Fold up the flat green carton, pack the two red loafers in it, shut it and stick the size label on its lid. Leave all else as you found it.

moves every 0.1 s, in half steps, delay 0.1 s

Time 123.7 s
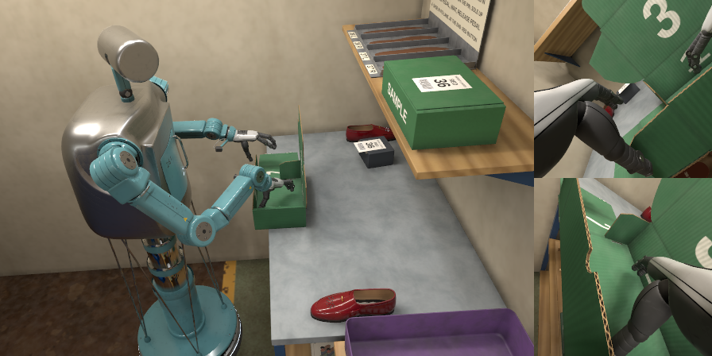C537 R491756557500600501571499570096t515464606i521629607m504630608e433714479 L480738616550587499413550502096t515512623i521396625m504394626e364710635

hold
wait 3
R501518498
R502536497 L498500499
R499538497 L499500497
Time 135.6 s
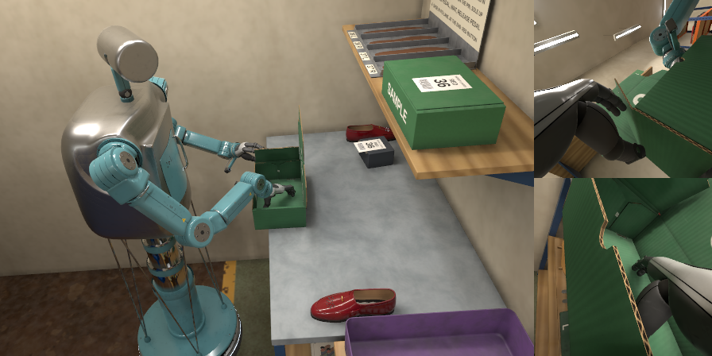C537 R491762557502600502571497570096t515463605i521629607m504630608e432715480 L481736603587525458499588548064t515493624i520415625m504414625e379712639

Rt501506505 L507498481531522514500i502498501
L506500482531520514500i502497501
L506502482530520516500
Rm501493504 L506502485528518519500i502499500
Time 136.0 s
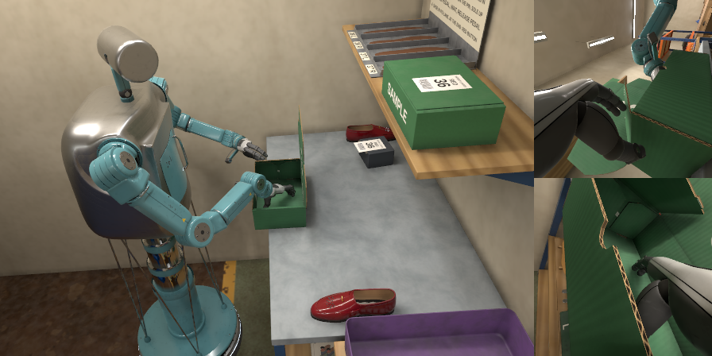C537 R491762557502600502571498570096t515463605i521629607m504630608e432715480 L481736599576545453500573568065t515493624i521413626m504414625e385701652

L507502488529516522500
L507502488529516522500
L507502488529516522500
Rm501493505 L507504488526516523500
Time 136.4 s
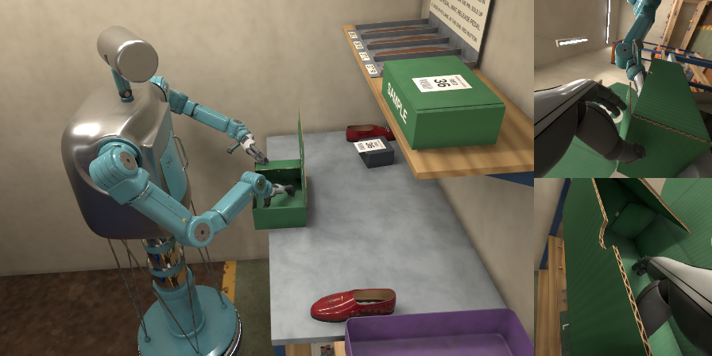C537 R491762557502600502571498570096t515463605i521629607m504630608e432715480 L482737596562564455499558582065t515493624i522413626m504414625e395689661

L506504490526516523500i501501500
L508504491528514524500
L508506491528512524500
L508506491527512525500i500501500
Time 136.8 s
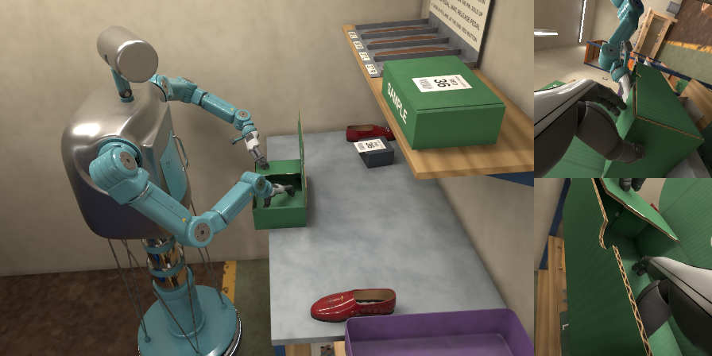C537 R491762557502600502571498570096t515463605i521629607m504630608e432715480 L482738594548579463500543590065t515493624i522413626m504414625e404682663

L509506493526510527500
L510508494527508530500
L510508494527508530500
L510508494524506526500i499501500
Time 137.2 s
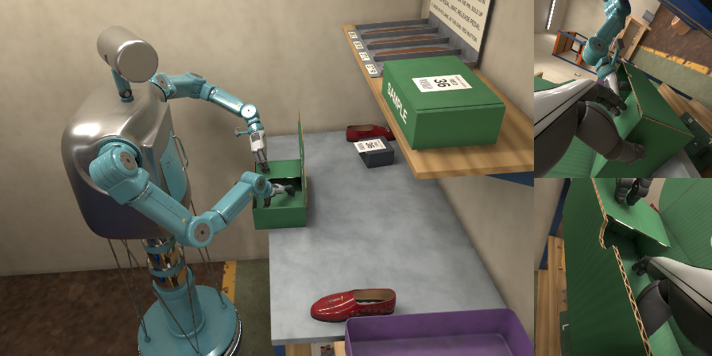C537 R491762557502600502571498570096t515463605i521629607m504630608e432715480 L483739593530592476501525597065t515493624i522413625m504414625e414678662

L508506498516504516500
hold
Rm500493504
hold
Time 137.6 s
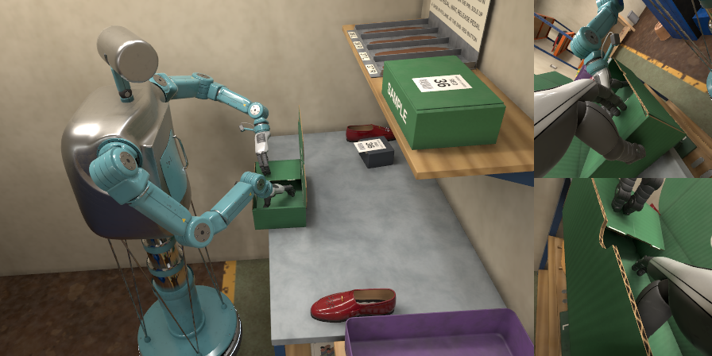C537 R491762557502600502571498570096t515463605i521629607m504630608e432715480 L484740593517598486502514599064t515493624i521414625m504414625e421679659

Rt500505505 L503502499
L504508500502498504500t500495500i500505500m500505500
L509516501506498510500
Rm501493503 L512524503510498515500t500495500i500505500m500505500
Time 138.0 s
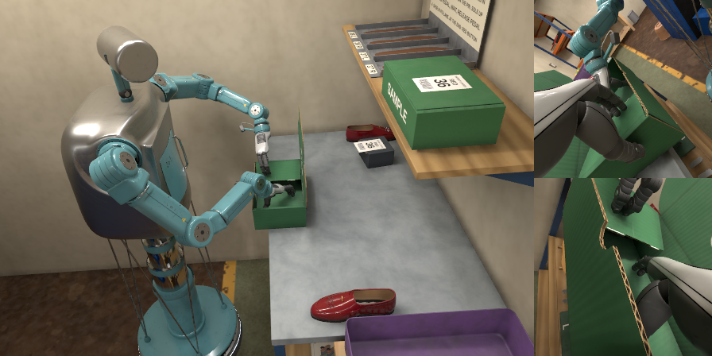C537 R491762557502600502571498570096t515463606i521629607m504630608e432715480 L484742593514598488501512599059t515490624i521416625m504417625e422679658

Rt501505504 L512526503511498516500t500501500i500505500m500505500
L512528503511498516500t500494500m500502500
L512528503509500517500
Rm501493504 L512526503509500512500t500492500i500503500m500502500
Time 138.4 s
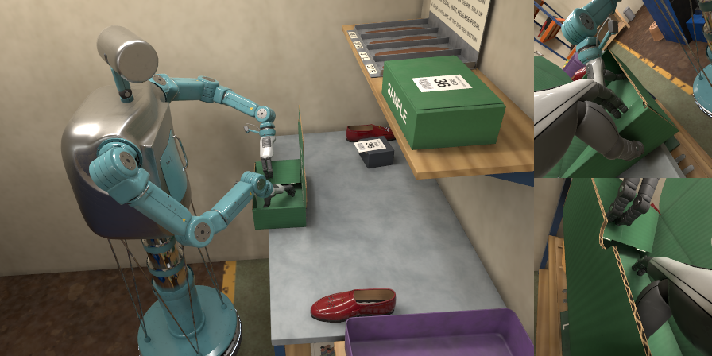C537 R491762557501600501571498570096t515463606i521629607m504631608e432715480 L486746593504600494499506600052t515487624i521420625m504420625e427681655

L511522504508500507500i500504500m500503500
Rt501506504 L509520505508500502500t500495500i500505500m500504500
L510520506507500500500t500494499i500505499m500504499
L511520504507500500500t500494499i500505499m500504499
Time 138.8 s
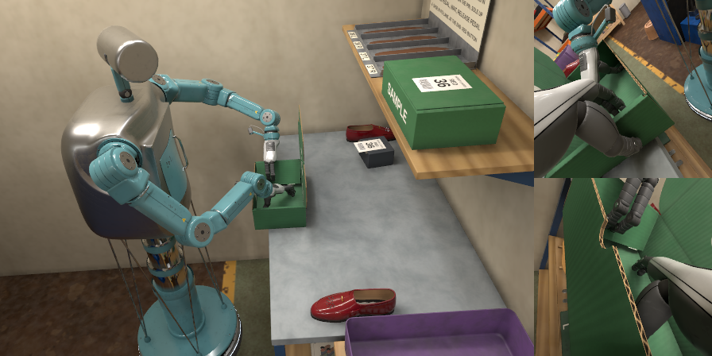C537 R491762557501600501571498570096t515463605i521629607m504630608e432715480 L487750594499600500499500600044t516482624i521423625m504422625e431682651

L511520504507498500500t500494499m500504500
L510518506t500494499i499504500
Rm501493505 L508512507498500499500t500494499i499505500m500503500
Rt500505505 L505508508493500500500t500493499i500506499m500504499
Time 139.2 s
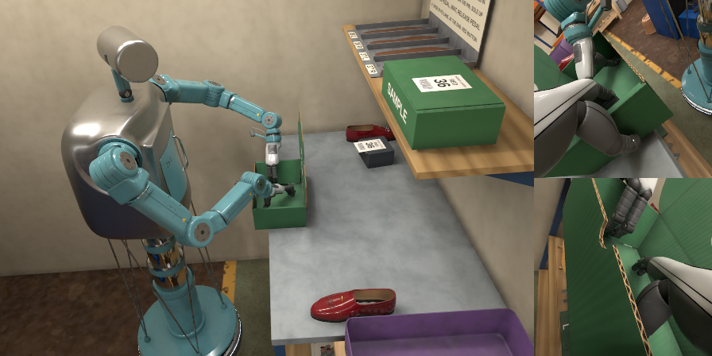C537 R491762557502600502571498570096t515463605i521629607m504631608e432715480 L489754595500600503498497600035t516477623i521427625m504426625e433683649

Rt500505504 L505508508491500499500t500493499i500506499m500505499
L507508509491500499500t500492499i500507499m500505499
L507508509493500500500t499492499i500507499m500504500
L505506508493500500500t499492499i500507499m500504500
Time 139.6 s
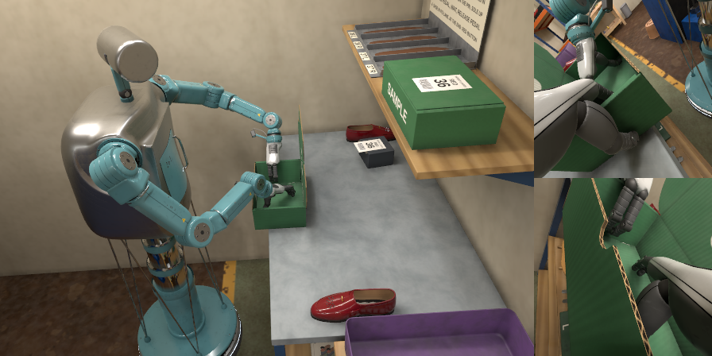C537 R491762557502600502571497570096t515463605i521629607m504631608e432715480 L490755597500600496498504600026t516472623i521431625m504430624e432685649

L505504508t499491498i499509498m500506499
L506504510t499490498i499510498m500507499
L506502510500500500500t500489497i499512497m500508498
Rm501492504 L505502512498500499500t500488497
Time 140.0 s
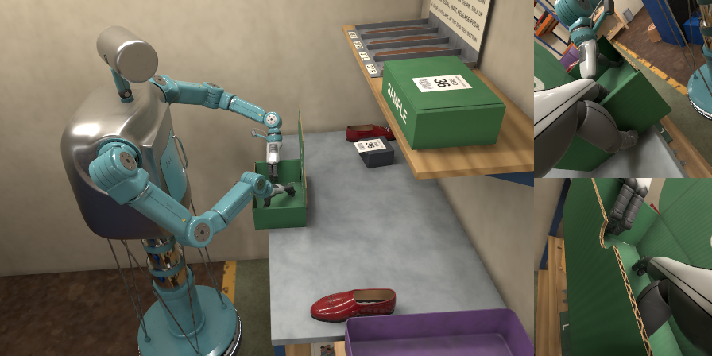C537 R491762557502600502571498570096t515463605i521629607m504631608e432715480 L490754597500600494499506600025t516470623i521431625m504430625e432685649

L505502512t500488497i499513497
L505500512500498500500t500487496i499514496m500509497
Rt500504504 L505498512500498500500t500487496
Rm501492503 L505498515497498501500t500486496i500515496m500510497
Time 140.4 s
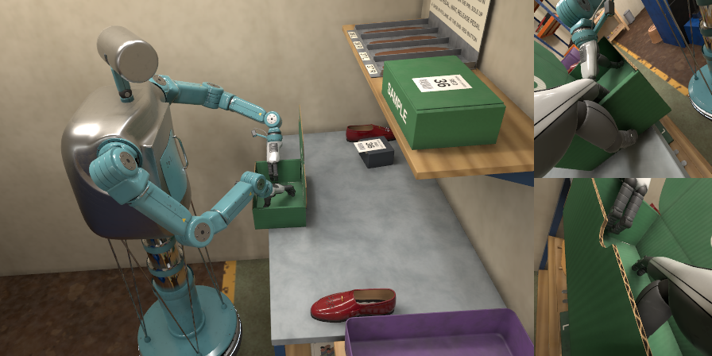C537 R491762557501600502571498570096t516464606i521629607m504631608e432715480 L490754598500600493499507600023t516469623i521432625m504431625e431685649

L503498514t500484495i500517495m500511496
Rt499504503 L503496511t501484495i499517495m500512496
L503494511498500499500t501484495i499517495
L504492509t501484494i499516495m501510497
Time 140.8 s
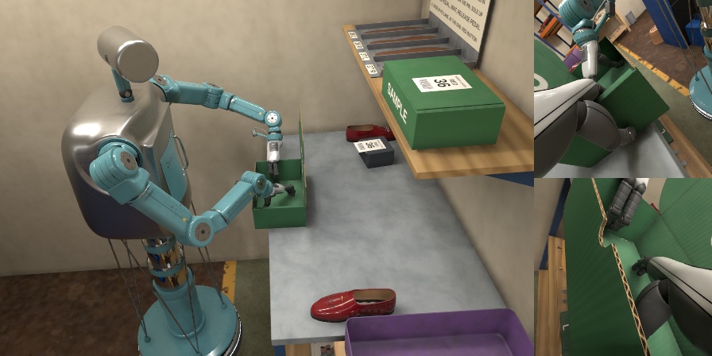C537 R491762557501600502571498570096t516463606i521629607m504630608e432715480 L490755599500600491499509600011t516463622i521438624m504436624e431686649

L504492509t501483494i500516495m501510497
L505490508t501484494i499515495
L504492505t501483493i499515494m500508497
Rt499504503m500494504 Lt501482492i499517493m500510496
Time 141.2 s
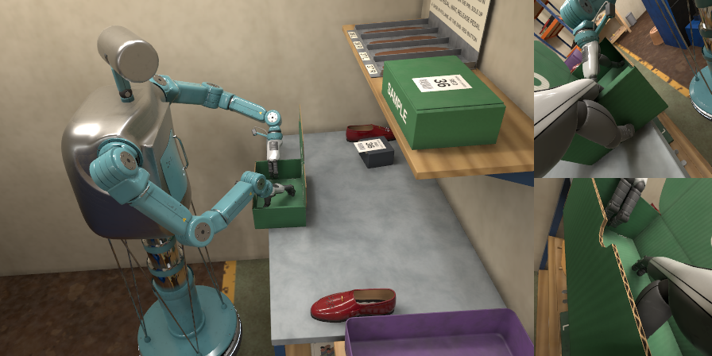C537 R491762557501600502571498570096t516463606i521629607m504630608e432715480 L490754600500600490499510600004t516460622i521441624m505440624e431685650

Lt501480491i499518492m500511496
hold
Rt498504503 Lt501484494i500514495m500508497
Rm501494504 Lt501495498i502505499m500503499
Lt501500500i501499500m500499500
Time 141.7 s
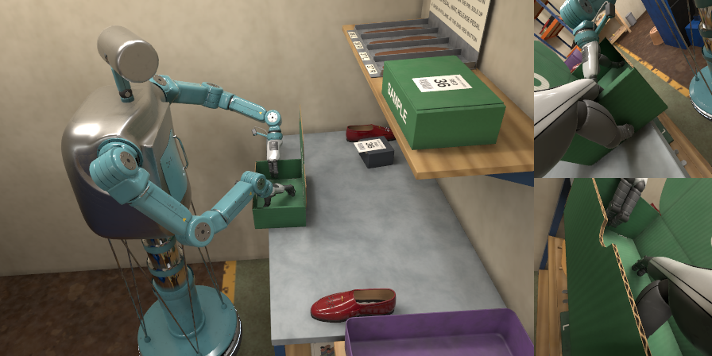C537 R491762557501600502571498570096t516464606i521629607m504630608e432715480 L490754600500600490499510600004t515460622i519442624m504441624e431685650

Lt500501499i500499499m500499499
Rm501494504 Lt500502500i500499499m500498499
Lt500503500i500499500m500498499
Lt500508501i500495500m500495500
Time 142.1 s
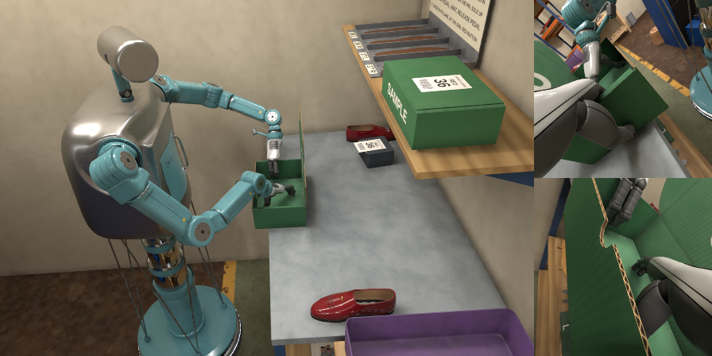C537 R491762557501600502571498570096t515464606i521629607m504630608e432715480 L490753600500600490499510600008t515461622i521438624m504437624e431685650

Lt500511502i500492501m500492501
Rm501495504 Lt500510502i500491501
Rt499503503 Lt500507502i500496501m500498501
Lt500504500i501500500
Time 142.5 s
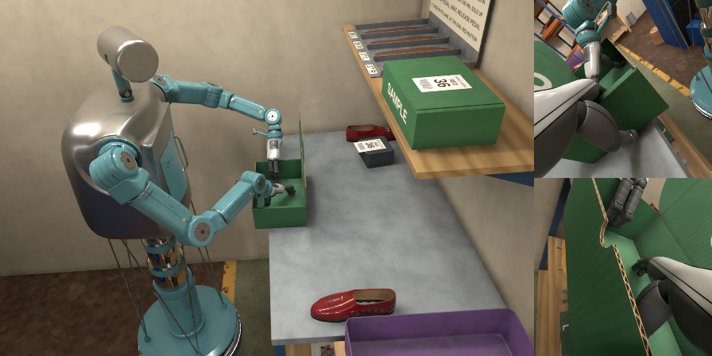C537 R491762557502600502571498570096t515464606i521629607m504630608e432715480 L491753601500600490498510600026t515471624i521431625m504430625e430685650

Lt500502500i500502500
Rm501495503
Rt498503502 Lt500501500
hold
L502502501
L503506499497500501500
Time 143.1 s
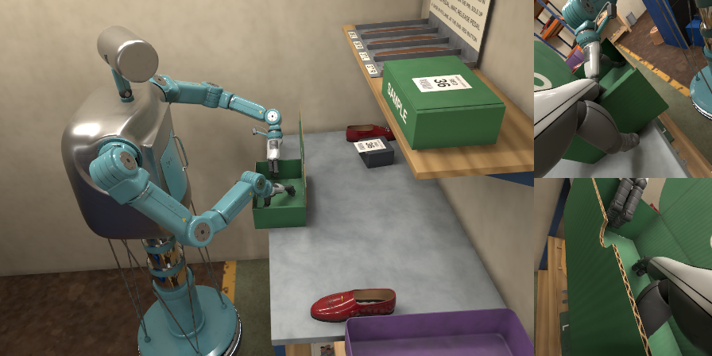C537 R491762557502600502571498570096t515463606i521629607m504630609e432715480 L491753601500600490499510600030t515476624i521431625m504431625e430685650

Rm501496502 L503508499493500500500
L504508500488500500500
L503510502
L502514501
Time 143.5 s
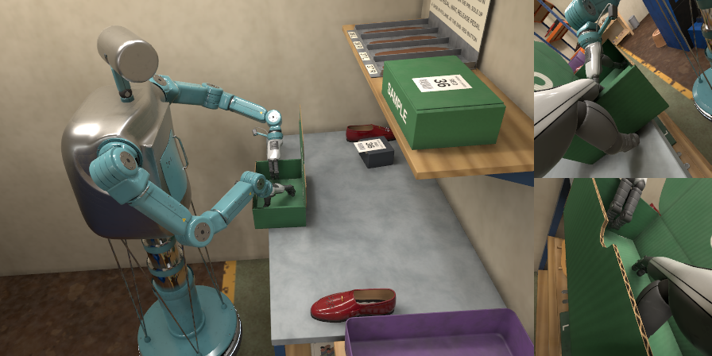C537 R491762557502600502571498570096t515463606i521629607m504630608e432715480 L491755600500599485499515599030t515476624i521431625m504431625e431687649

L500516500
L500516500
L500520500
L500526500
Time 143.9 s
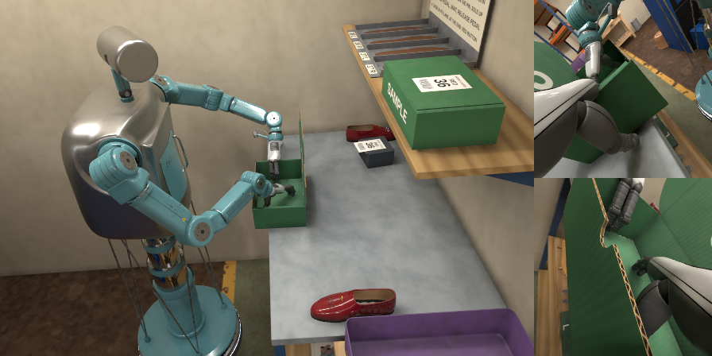C537 R491762557501600502571498570096t515464606i521629607m504630608e432715480 L491756600500599484498516599030t515476624i521431625m504431625e431687648

L499530502
L498534503
Rt499502502 L498534503
L498532503
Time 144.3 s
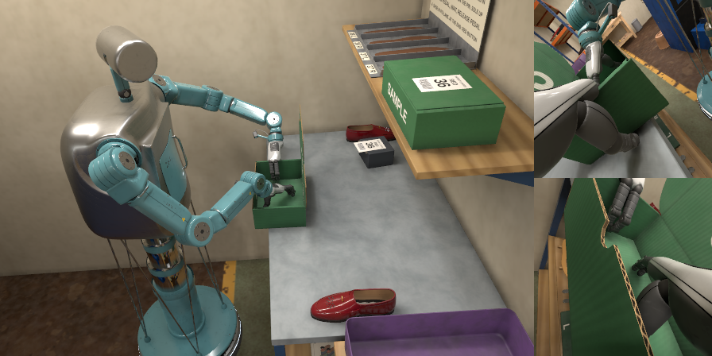C537 R491762557501600501572498570096t515464606i521629607m504631608e432715480 L491756600501599483499517599030t515476624i521431625m504431625e431688648

L498524503
Rm502495503 L498514503
L498504503
Rt499502502 L499496502
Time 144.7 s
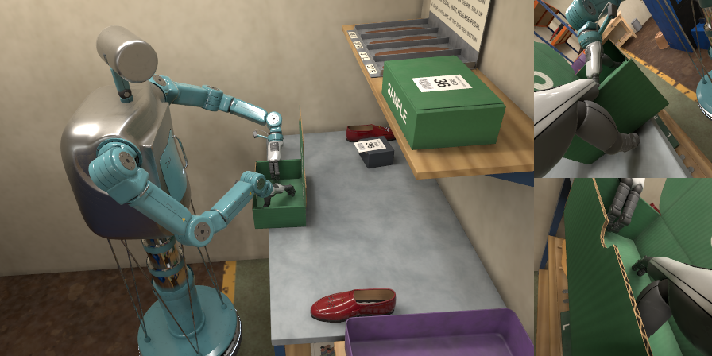C537 R491762557501600502571498570096t515464606i521629607m504630608e432715480 L491756600501599484499516599030t515476624i521431625m504431625e431687648

L500496500
hold
hold
L502500501
hold
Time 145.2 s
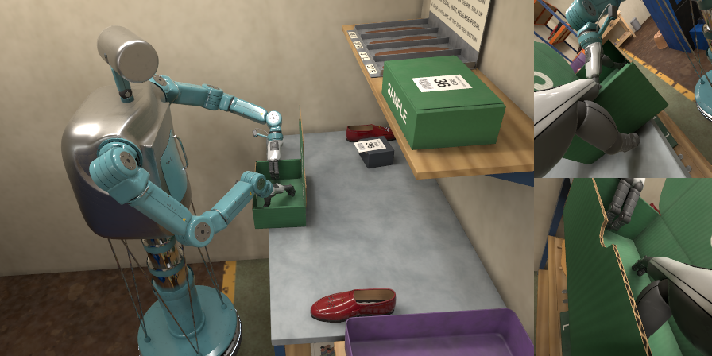C537 R491762557501600502571498570096t516463606i521629607m504630608e432715480 L491755600500599485499515599030t515476624i521431625m504431625e431687649

L502498501
hold
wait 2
R497512493m501496503 Lt500496500i500505500m500505500
R497504493
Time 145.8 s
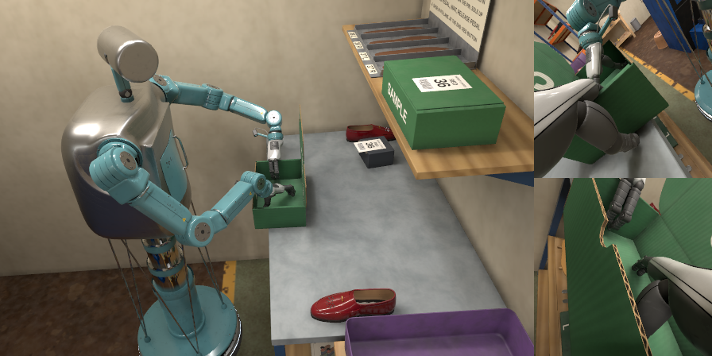C537 R491762557501600501571498570096t515463606i521629607m504630608e432715480 L491755600500599485499515599030t515476624i521431625m504431625e430687649

R500498493t498502502 Lt500496500i500506500m500505500
R502494492 Lt500496500i500506500m500505500
R510496487m500497501 L501500498t500496500i500506500m500505500
R517498482t500499499m499499500 Lt500496500i500501499m500501499
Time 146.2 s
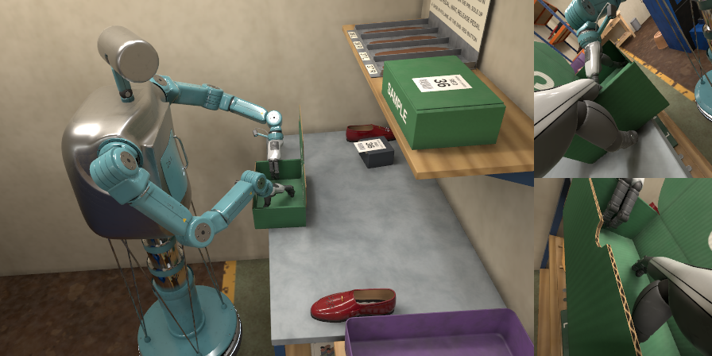C537 R491761556501600501571499570096t514465608i521629607m505627611e432715479 L491755600500599485499515599018t515471624i521438626m504437626e430687649

R521498480t501499498m499503498 Lt500496500
R523498481500502500500m499504498 Lt500496500i500498500m500498500
R522500483t501499499 Lt500496500
R523500481 L504500498t500496500i500499500
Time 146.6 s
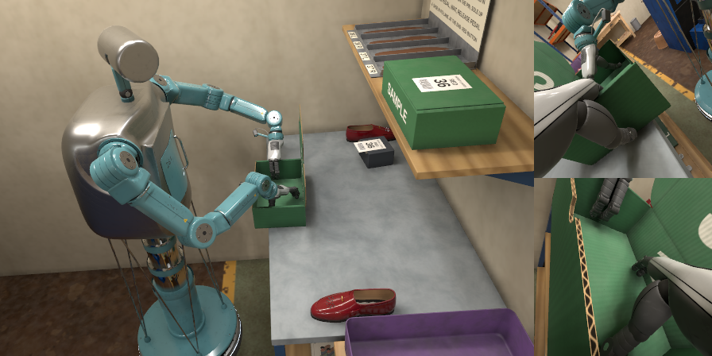C537 R496761552500600501572499570096t515464606i521629607m504629609e434714477 L491755600500599485498515599013t515466624i521438625m504437625e431687649

R535500477 L520500486t500496500i500499500
R547500472500498500500 L539500477t499500500i500501500
R552500471 L551500470500498500500t500495498i500504499m500502499
R554500472500498500500 L551502470t501488495i500510497m500505498
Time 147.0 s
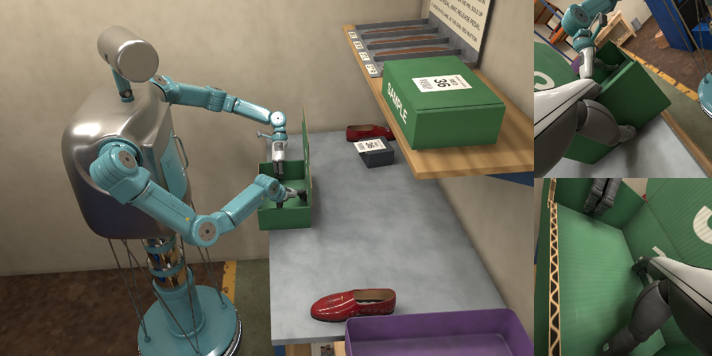C537 R504761547500600501571499570096t515464606i521629607m504630609e437711476 L497755597500599485498515599011t515463624i521438625m504437625e434688645

R554500472 L551500470500498500500t502480492i499514495m500508497
R554500472500498500500 L550500471500498500500t502481492i499514495
R552500471 L551500470
R549500473 L547500472501498498500
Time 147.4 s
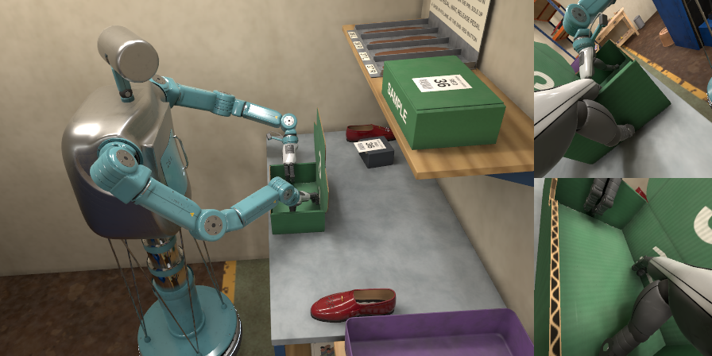C537 R516761540500600501570499571096t515464606i521629607m504630609e445705477 L508755590500599484497516599004t515460623i521441624m504440624e446688631

R531500483 L529500482
R513500494 L510500494
hold
R500500500500500500500m499501499
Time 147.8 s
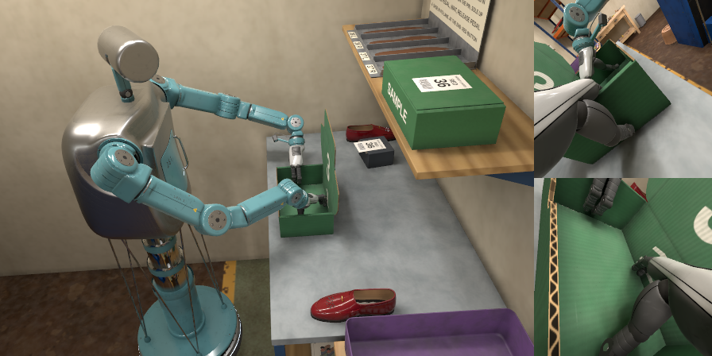C537 R520761538500600501570499571096t515464606i521629607m504630609e447703478 L512755588500599485496515599004t515460623i521441625m504440624e449687627

hold
hold
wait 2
L498500499
hold
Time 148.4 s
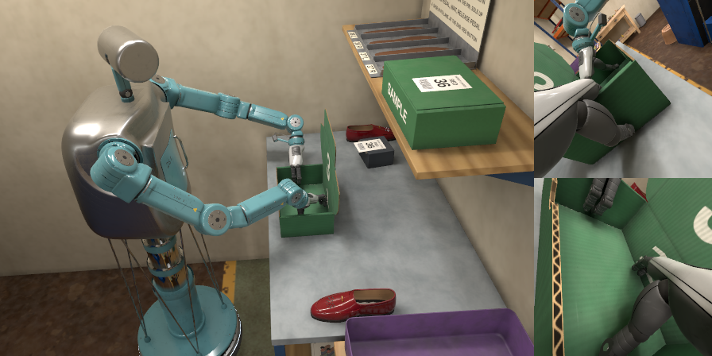C537 R520761538500600501570499572096t515464606i521629607m504631608e447702478 L512755588501599485496515599004t515460623i521441625m504440624e449687627

hold
hold
R497492501t500505505i500495505m500494505 Lt501491497i500507498m500503499
R494482499t500511509i500489509m500489509 Lt499500500i500501500m500501500
R491474499t500511509i500488510m500488510 Lt500501500i500499500m500499500
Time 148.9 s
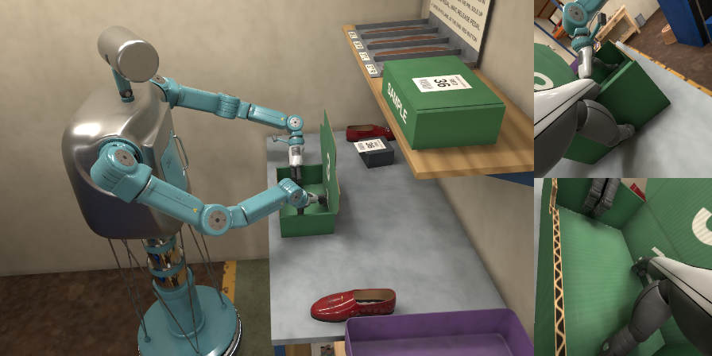C537 R520760538500600501570499571096t515466609i521627610m504628611e447703477 L512755588501599485496515599005t515460623i521441625m504440625e449688627

R491470499t500509507i500488509m500488509 Lt500501500i500498500m500498500
R495462501t500506504i500488508m500488508 Lt500501500i500498500m500497500
R496456500t500505503i500487508m500487507 Lt500502500i500497500m500497500
R497452501t500504502i500486505m500487504 Lt500513500i500491500m500492500
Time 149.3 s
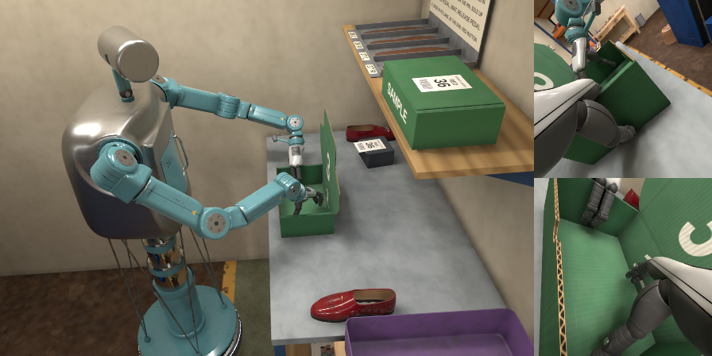C537 R519753538500600501570499571096t515478618i521612621m504612622e447703474 L512755588501599485496515599010t515462623i521438625m504437625e449687627

R497450501t500505503i500486503m500487502 L500496500t500518501i500485500m500487500
R497448501t500507504i500488501m500489500 L500484500t500520500i500483500m500484500
R498446499t500508504i500492499m500488500 L500470500t500514500i500490500m500489500
R500448500t500512503i500492499m500488500 L497458501m500495500
